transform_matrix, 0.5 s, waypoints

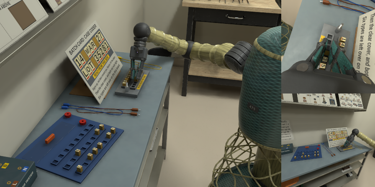R 478 -528 69, 38 37 -85, 69 -72 0, 15. Base. Camera 1295 830 939, -45 -72 -52, -85 53 1
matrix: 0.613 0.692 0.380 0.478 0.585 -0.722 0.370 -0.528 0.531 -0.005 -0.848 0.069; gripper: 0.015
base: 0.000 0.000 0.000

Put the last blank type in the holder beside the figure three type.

matrix: 0.613 0.692 0.381 0.478 0.585 -0.722 0.370 -0.528 0.531 -0.004 -0.847 0.061; gripper: 0.008
